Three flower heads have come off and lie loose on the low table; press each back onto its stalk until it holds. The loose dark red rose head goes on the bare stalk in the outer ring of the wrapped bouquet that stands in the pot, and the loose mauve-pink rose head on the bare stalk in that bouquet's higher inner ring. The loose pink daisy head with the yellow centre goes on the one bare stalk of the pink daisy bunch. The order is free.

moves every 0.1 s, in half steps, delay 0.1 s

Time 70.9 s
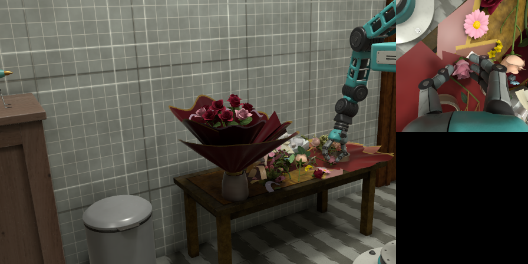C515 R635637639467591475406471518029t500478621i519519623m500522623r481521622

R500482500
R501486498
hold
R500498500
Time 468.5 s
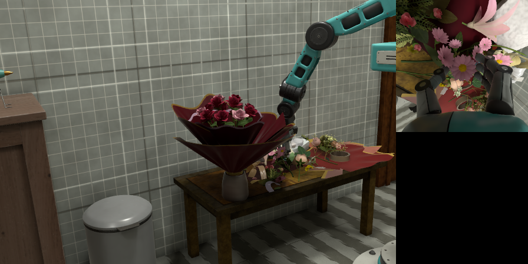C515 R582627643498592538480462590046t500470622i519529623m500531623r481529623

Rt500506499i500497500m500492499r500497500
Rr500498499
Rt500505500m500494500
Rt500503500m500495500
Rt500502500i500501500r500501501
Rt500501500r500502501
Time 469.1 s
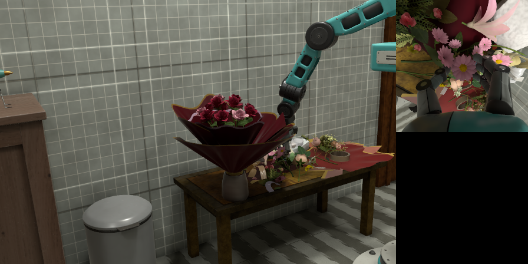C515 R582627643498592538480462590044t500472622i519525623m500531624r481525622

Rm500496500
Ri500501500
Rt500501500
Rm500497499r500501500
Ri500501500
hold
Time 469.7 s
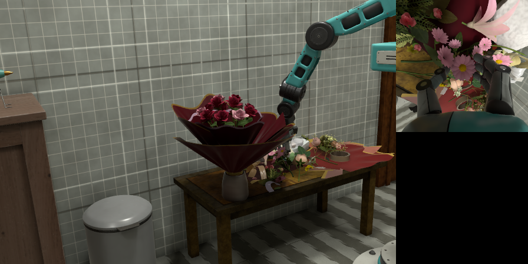C515 R582627643498592538480462590044t500471622i519526623m500530624r481526623

hold
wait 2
R500498500
R502496501
R501494502
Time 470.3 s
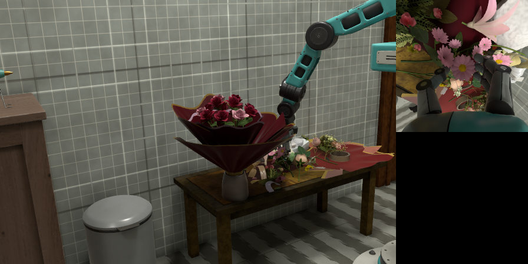C515 R582626643498592538480462590044t500471622i519527623m500529623r481527623

R501490502
R501488502
R503488503
R503486505
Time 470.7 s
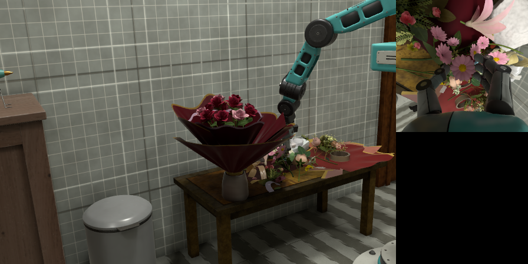C515 R583624644498592538480462590044t500471622i519527623m500529623r481527623

R503484505
R503484503
R503486503
R503492503
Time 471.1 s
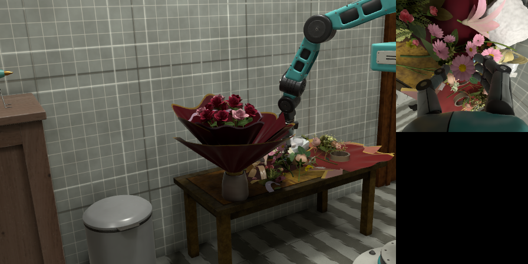C515 R583621645498592538480462590043t500471622i519527623m500529623r481527623

hold
R500498500
hold
hold
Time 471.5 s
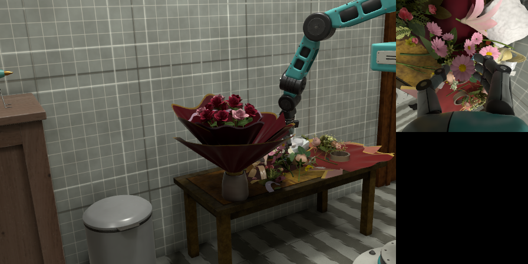C515 R584620645498592538480462590043t500471622i519527623m500529623r481527623

hold
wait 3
R500498500499504504500
R500494500500508506500
R502490499501516511500
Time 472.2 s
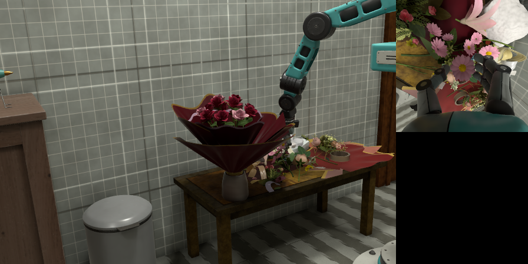C515 R584620645497592538482462591043t500471622i519527623m500529623r481527623

R503492497500524515500
R502492499499530518500
R502490499498534520500
R504492499500538523500
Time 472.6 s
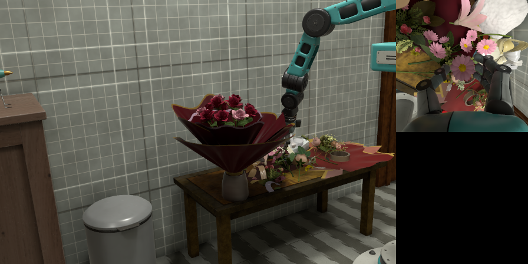C515 R584617645494592539505462592043t500471622i519527623m500529623r481527623

R505494497499542525500
R505492497498544527500
R503492497500544527500
R503494497500546529500
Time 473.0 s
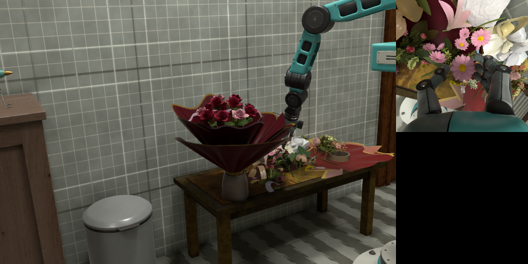C515 R585616644488591541541467585043t500471622i519527623m500529623r481527623

R506496495500548529500
R506496495498548529500
R504498495498548529500
R503498497500548529500
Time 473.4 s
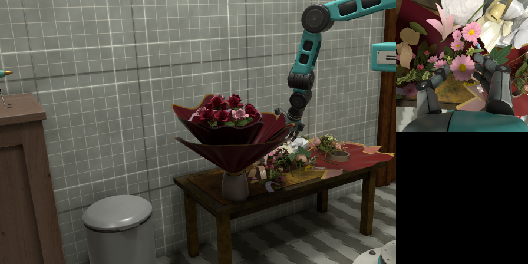C515 R586615643484588545575481564043t500471622i519527623m500529623r481527623

R503500497500548529500
R503500497500546527500
R501500496500544527500
R501502496499542525500
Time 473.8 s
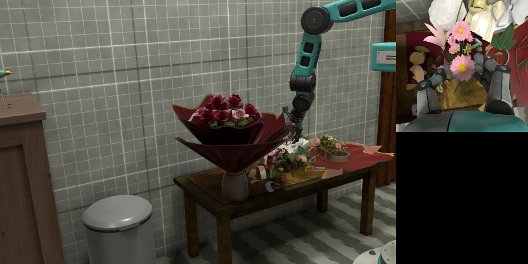C515 R586614643483584551595500533043t500471622i519527623m500529623r481527623

R501502498500540523500
R501502498500538523500
R501502498498534520500
R501502498499528516500
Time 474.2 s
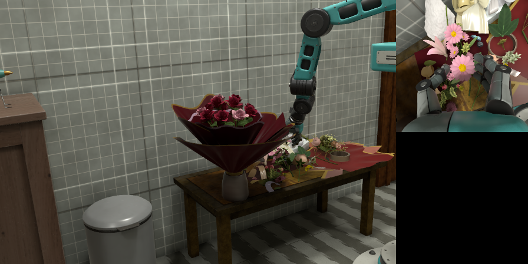C515 R587615642484582555598517503043t500471622i519527623m500529623r481527623

R499502498500524515500
R498502499502514509500
hold
R500500500500500500500
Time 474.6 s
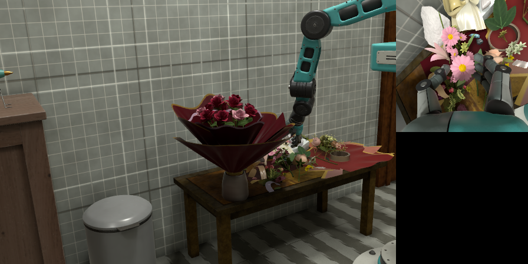C515 R586615642485580558596526490043t500471622i519527623m500529623r481527623

hold
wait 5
R496500507
R492502514
R491504516
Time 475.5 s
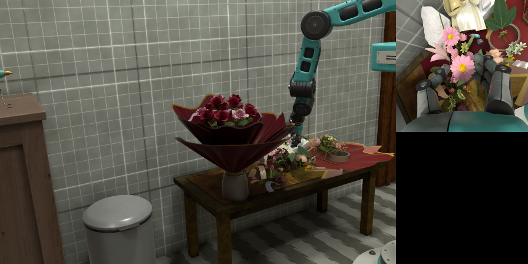C515 R586615643485580558596526490043t500471622i519527623m500529623r481527623

R491504516
R491504516
R492504514
R495506511
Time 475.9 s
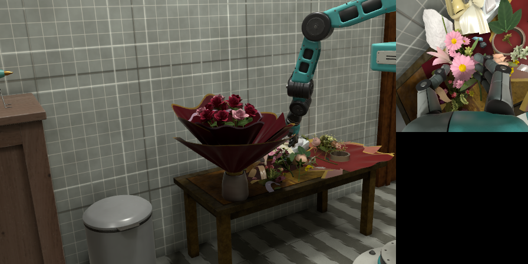C515 R584616646485580557596526490043t500471622i519527623m500529623r481527623

R495508509
R496508505
R499508502
hold
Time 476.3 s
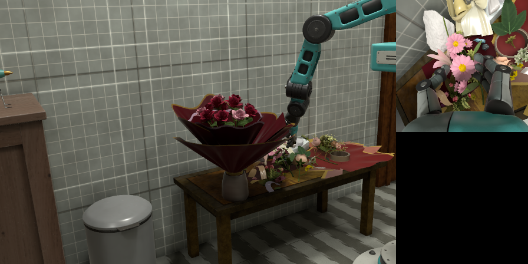C515 R583618648485580557596526490043t500471622i519527623m500529623r481527623

hold
hold
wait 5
R498504501
R498508501
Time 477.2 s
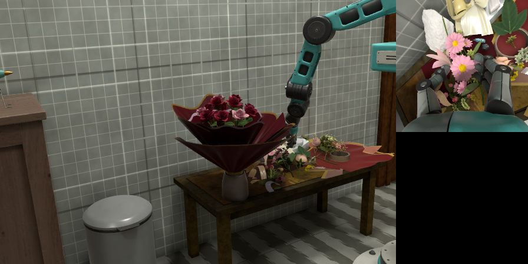C515 R583618648485580558596526490043t500471622i519527623m500529623r481527623

R498508499
R498506499
R500506500
R502506501
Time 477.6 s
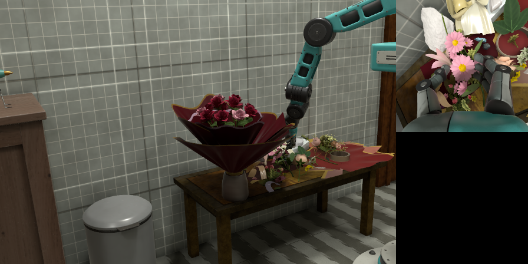C515 R582620648485580558596526490043t500471622i519527623m500529623r481527623

R500504500
R500504500
R500502500
hold
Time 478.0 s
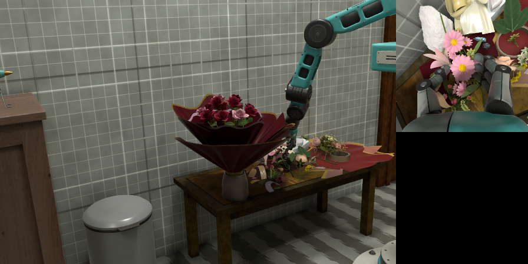C515 R583621648485580557596526490043t500471622i519527623m500529623r481527623

Rm500499500
hold
hold
hold
hold
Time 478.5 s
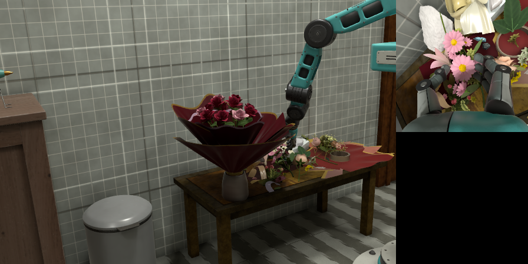C515 R582621648485580557596526490043t500471622i519527623m500529623r481527623

hold
hold
hold
R500502500
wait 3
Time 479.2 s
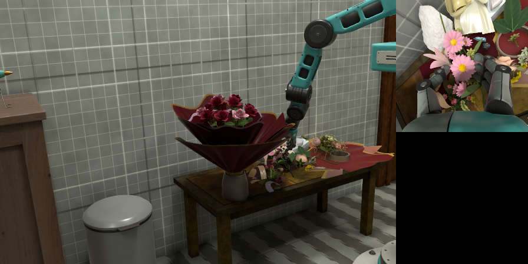C515 R582621648485580557596526490043t500471622i519527623m500529623r481527623

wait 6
R500502500
hold
hold
hold
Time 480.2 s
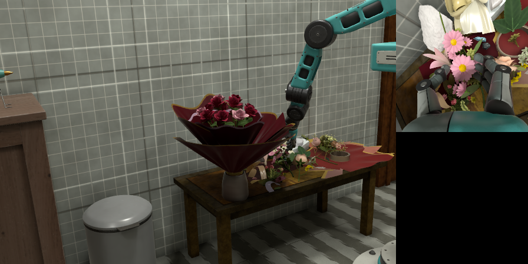C515 R582621649485580557596526490043t500471622i519527623m500529623r481527623

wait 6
R500502500
hold
hold
hold
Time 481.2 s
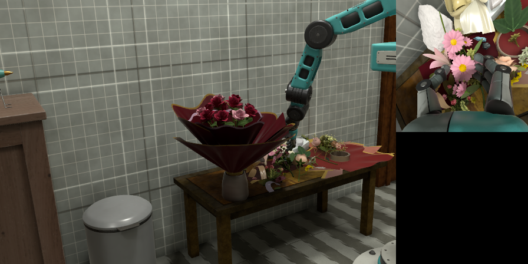C515 R582621649485580557596526490043t500471622i519527623m500529623r481527623

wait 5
R500498500
hold
R500498500
R500498500
hold
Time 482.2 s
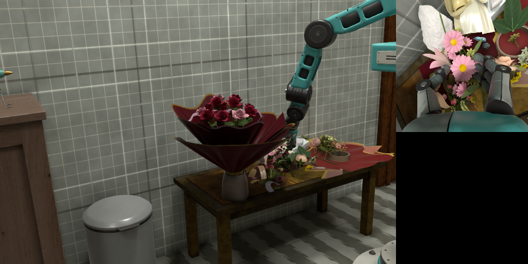C515 R583621648485580557596526490043t500471622i519527623m500529623r481527623

hold
hold
Rm500498500
hold
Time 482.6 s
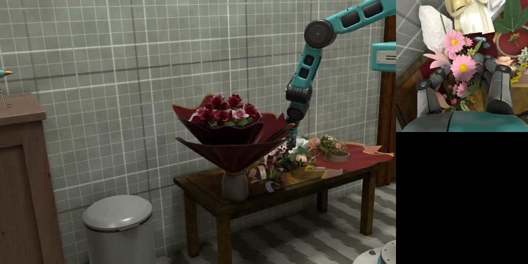C515 R582621648485580557596526490043t500471622i519527623m500529623r481527623

hold
hold
hold
R498500501
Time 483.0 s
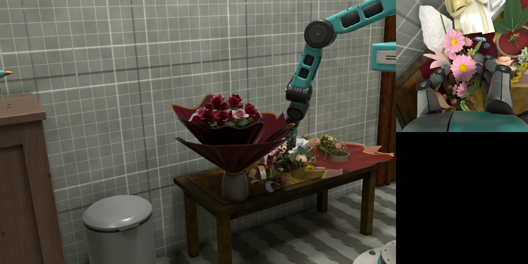C515 R582621649485580557596526490042t500471622i519527623m500528623r481527623

hold
R498500499t500500499r500501500
R498500499
hold
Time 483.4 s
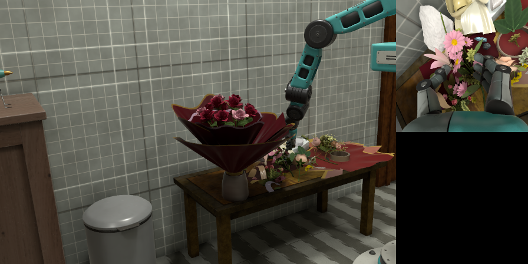C515 R582621649485580557596526490041t500472622i519527623m500527623r481527623

hold
hold
hold
hold
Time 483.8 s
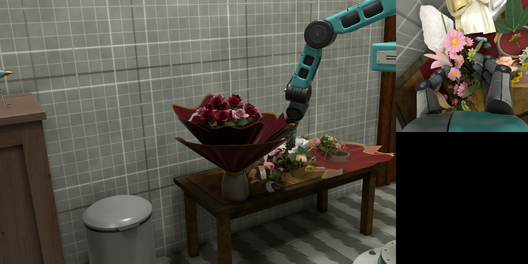C515 R582621649485580557596526490041t500471621i519527623m500527623r481527623

hold
hold
R500482500t500501500i500499500m500499500r500499500
R500464500t500504500i500495500m500495500r500495500
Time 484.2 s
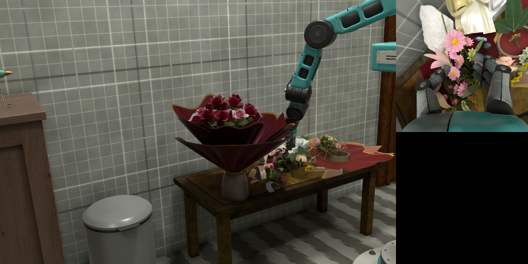C515 R582621649485580557596526490041t500471621i519527623m500527623r481527623

R502454499
R507452498499498498500t500504500i500495500m500495500r500495500
R510462501499486489500t500504500i500496500m500496500r500496500
R514476502499472481500t500502500i500500501m500499500r500499500
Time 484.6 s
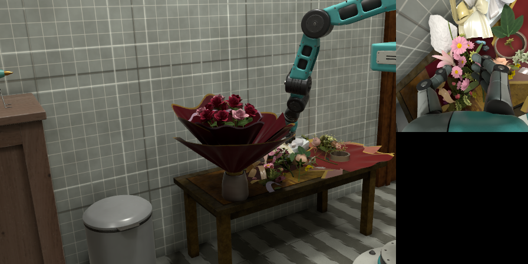C515 R583612648485581557596525490034t500474621i519523623m500523623r481523623

R518486501499462475500t500506499i500497499m500497499r500497499
R521488498500456471500t500500501i500499500m500499500r500499500
R520488495499450468500t500501500
R522488496497446466500t500508498i500495499m500496499r500495499
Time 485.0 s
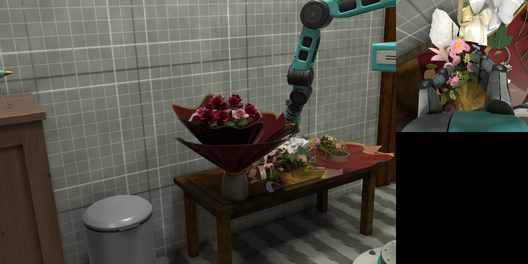C515 R586608648485583553598507517027t500478621i519520623m500520623r481521623

R521490494500440465500t500501500i500500501m500500501r500499500
R522494490500436465500t500504500i500498500m500498500r500498500
R520496487498432464500t500498501i500502500m500502500r500502500
R521498485498428464500t500498501i500501500m500501500r500502501
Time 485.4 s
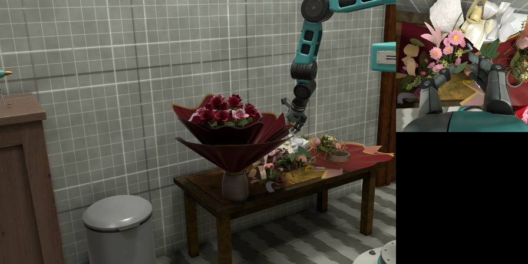C515 R591605646485588546580483558024t500480621i519519623m500519623r481519623

R517500484497424466500
R516504480497422468500
R514506479498422470500
R512506479498420470500
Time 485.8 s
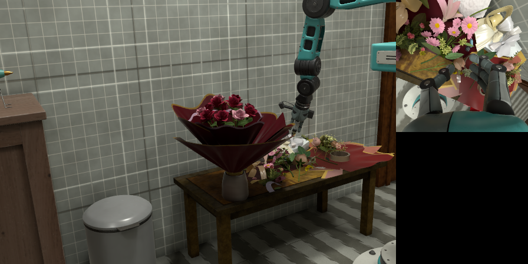C515 R595606643486592536529469590026t500479622i519520623m500520623r481521624

R509508478498420472500
R505510474497420474500
R502512473498422479500
R499514475497424480500
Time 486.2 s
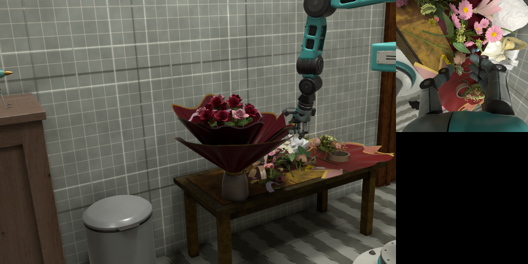C515 R597608637487596526466471589026t500479622i519520623m500520623r481521624

R497516476497426482500
R492520477498428485500
R490526476497432489500
R488528478496438491500
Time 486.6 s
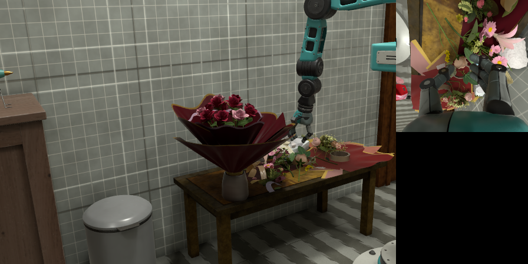C515 R597611632487598517420480556026t500479622i519520623m500520623r481521624

R487530482498444491500
R484534483498450493500
R482536484497462495500
R481538486499474498500
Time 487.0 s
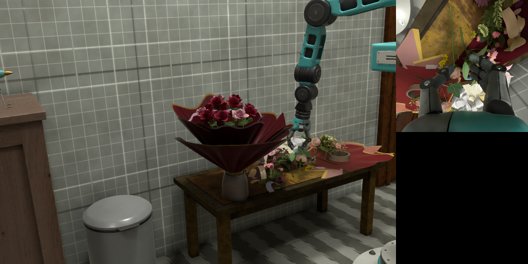C515 R594618627488599509402487517026t500479622i519520623m500520623r481521624

R483538487500486500500
R482536489
R489522495
R496508499
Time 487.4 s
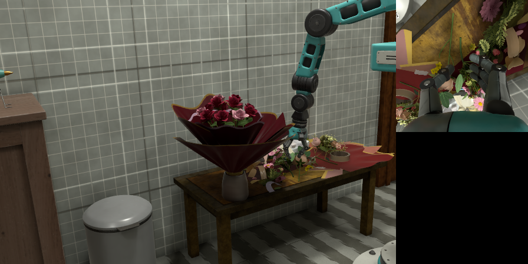C515 R590627624488599507401488504026t500479622i519520623m500520623r481521624

hold
hold
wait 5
R500512500499500498500t500502500i500499500m500499500r500498500
R499524498498502493500t500504500i500496500m500496500r500495500
